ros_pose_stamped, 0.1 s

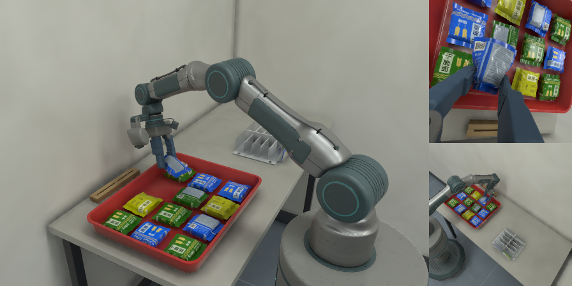R 666 -76 103, -34 19 -92, 0 98 20, 46. Base. Camera -74 763 770, 47 -75 -46, -84 -54 2
pose: {position: {x: 0.6659, y: -0.0764, z: 0.1030}, orientation: {x: 0.020, y: -0.980, z: -0.099, w: 0.170}}
gripper: {position: 0.0463}
base: {forward: 0.0000, left: 0.0000, turn_left: 0.000}

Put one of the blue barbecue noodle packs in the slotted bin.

pose: {position: {x: 0.6417, y: -0.1303, z: 0.1304}, orientation: {x: 0.042, y: -0.973, z: -0.196, w: 0.115}}
gripper: {position: 0.0457}
base: {forward: 0.0000, left: 0.0002, turn_left: 0.000}
